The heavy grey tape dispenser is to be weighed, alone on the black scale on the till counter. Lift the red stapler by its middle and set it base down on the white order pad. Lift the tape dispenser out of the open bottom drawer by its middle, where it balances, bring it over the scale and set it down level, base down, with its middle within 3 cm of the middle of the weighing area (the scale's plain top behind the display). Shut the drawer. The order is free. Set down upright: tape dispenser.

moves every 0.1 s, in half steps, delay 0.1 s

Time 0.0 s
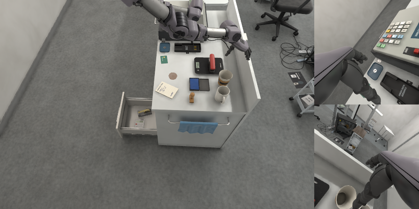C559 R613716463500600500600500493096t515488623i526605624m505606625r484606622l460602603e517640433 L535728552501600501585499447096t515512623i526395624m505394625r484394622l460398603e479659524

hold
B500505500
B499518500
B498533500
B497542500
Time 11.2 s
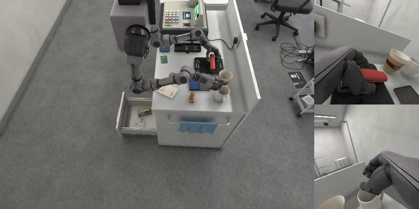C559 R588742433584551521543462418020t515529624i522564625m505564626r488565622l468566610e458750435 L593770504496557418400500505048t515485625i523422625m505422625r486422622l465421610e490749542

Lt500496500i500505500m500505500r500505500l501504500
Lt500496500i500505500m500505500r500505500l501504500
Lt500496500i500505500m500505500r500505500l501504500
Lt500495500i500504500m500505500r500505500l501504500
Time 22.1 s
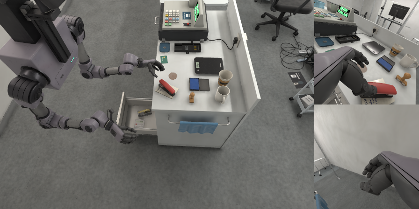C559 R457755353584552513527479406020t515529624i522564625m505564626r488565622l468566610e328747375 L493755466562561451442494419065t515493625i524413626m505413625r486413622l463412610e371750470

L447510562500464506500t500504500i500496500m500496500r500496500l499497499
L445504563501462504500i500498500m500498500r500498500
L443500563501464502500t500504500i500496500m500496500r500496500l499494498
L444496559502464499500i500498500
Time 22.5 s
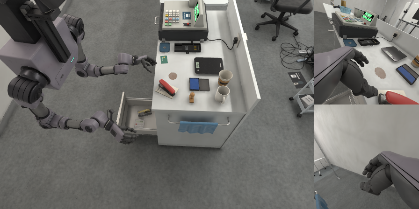C559 R457755353584552513527479406020t515529624i522564625m505564626r488565622l468566610e328747375 L480756482571564471470491405073t515497625i524409626m505409625r485409622l463410609e361749473

L445490556503464497500t500504500i500496500m500496500r500496500l499497499
L447486551503466495500
L458488539503474495500t500503500i500497500m500497500r500497500l500498499
L470490529503482495500
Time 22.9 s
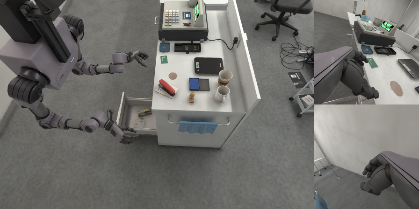C559 R457755353584552513527479406020t515529624i522564625m505564626r488565622l468566610e328747375 L468754495578562491494493400081t515502625i525405626m505405625r485405622l462406607e352747477

L484494516501490497500m500499500r500499500
hold
L502500499
hold
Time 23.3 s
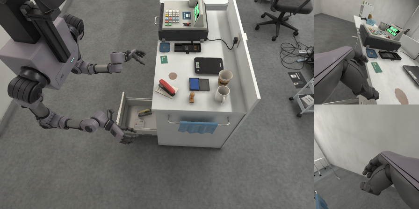C559 R457755353584552513527479406020t515529624i522564625m505564626r488565622l468566610e328747375 L465753498579561496500493400084t515503625i525404626m505404625r485403622l462408608e350746479

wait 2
R500502500 L500502500
R500506500 L500506500
R500514500e500514500 L500512500e499514498
R500520500e500524500 L500520500e501524497
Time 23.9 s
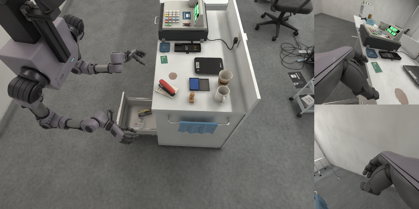C559 R457756353584552513527479406020t515529624i522564625m505564626r488565622l468566610e328747375 L465753498579561496500493400084t515503625i525404626m505404625r485403622l462408608e349746479

R500524500e500530500 L500526500e501530497
R500528500e500532500 L500530500e499532498
R500538500e500538500 L500538500e499538498
R500544500e500540500 L500542500e498540501
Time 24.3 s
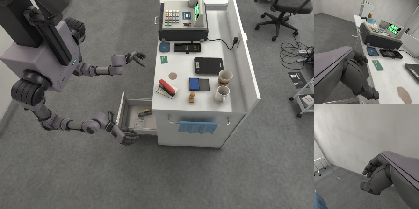C559 R457762353584552513527479406020t515529624i522564625m505564626r488565622l468566610e328753375 L465759498579561496500493400084t515503625i525404626m505404625r485403622l462408608e350752478

R500546500e498540501 L500546500e498538501
R500550500e498540501 L500550500e496540501
R500546500e498540501 L500546500e498540501
R500542500e500540500 L500542500e500540500
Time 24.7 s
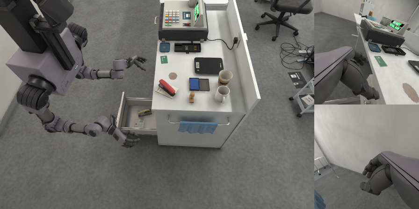C559 R457771353584552513527479406020t515529624i522564625m505564626r488565622l468566610e328762375 L465768498579561496500493400084t515503625i525404626m505404625r485403622l462408608e349761479

R500538500e500540500 L500538500e500540500
R500538500e500540500 L500538500e500540500
R500540500e500540500 L500540500e500540500
R500538500e500540500 L500538500e500540500
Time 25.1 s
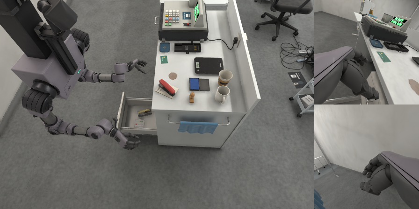C559 R457780353584552513527479406020t515529624i522564625m505564626r488565622l468566610e328771375 L465777498579561496500493400084t515503625i525404626m505404625r485403622l462408608e349770479

R500540500e500540500 L500540500e500540500
R500538500e500540500 L500538500e500540500
R500542500e500542500 L500542500e500542500
R500540500e500542500 L500540500e500542500
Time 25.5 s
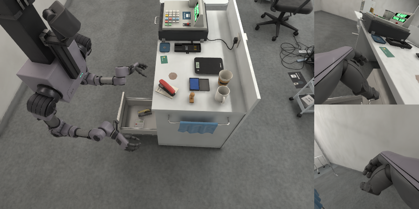C559 R457790353584552513527479406020t515529624i522564625m505564626r488565622l468566610e328780375 L465787498579561496500493400084t515503625i525404626m505404625r485403622l462408608e349779479

R500542500e500540500 L500542500e500540500
R500542500e500540500 L500540500e498540501
R500540500e500540500 L500540500e500540500
R500538500e500540500 L500540500e500540500
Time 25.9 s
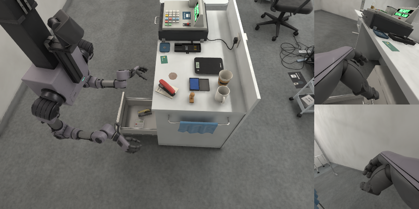C559 R457799353584552513527479406020t515529624i522564625m505564626r488565622l468566610e328789375 L465796498579561496500493400084t515503625i525404626m505404625r485403622l462408608e349788479

R500536500e500538500 L500538500e500538500
R500540500e500540500 L500538500e500540500
R500540500e500540500 L500538500e500540500
R500538500e500540500 L500538500e500540500
